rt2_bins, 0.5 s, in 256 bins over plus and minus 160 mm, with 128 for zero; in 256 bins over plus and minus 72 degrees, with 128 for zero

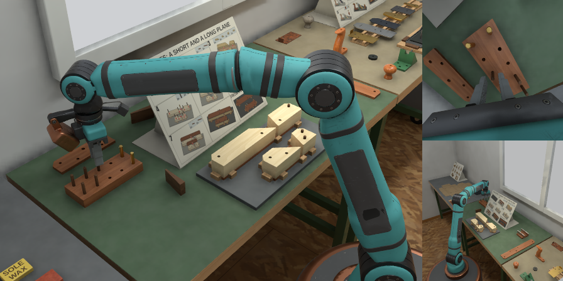R 843 40 922, 0 0 -100, -65 76 0, 26. Base. Camera 340 978 1730, 17 -79 -60, -98 -20 -1

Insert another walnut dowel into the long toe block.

0 128 128 126 128 128 128 196 128 128 128
